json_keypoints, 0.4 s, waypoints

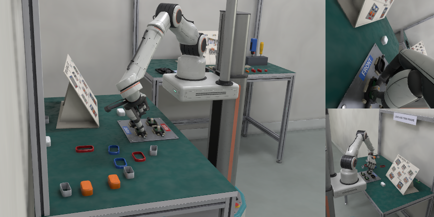R 420 317 837, -42 -7 -90, -1 -100 8, 3, tips 21 50 177, 23 84 179, 9 64 89, -14 61 79, -31 60 72. Base. Camera 858 1889 1459, -31 -90 -31, -95 31 4
{"arm": {"points": [470.8, 325.3, 945.6, 420.3, 329.1, 836.2, 420.1, 305.9, 838.0], "thumb": [20.8, 49.6, 176.5], "index": [22.5, 84.1, 178.6], "middle": [9.5, 64.3, 89.0], "ring": [-14.5, 61.2, 79.2], "little": [-31.3, 59.7, 71.8]}, "base": [0.0, 0.0, 0.000]}

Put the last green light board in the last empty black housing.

{"arm": {"points": [474.2, 325.2, 960.3, 423.5, 337.9, 850.1, 423.8, 295.0, 853.5], "thumb": [20.7, 35.0, 176.5], "index": [20.9, 97.9, 178.5], "middle": [8.5, 61.6, 100.1], "ring": [-14.4, 56.4, 86.1], "little": [-30.2, 56.0, 80.6]}, "base": [0.0, -0.1, 0.000]}
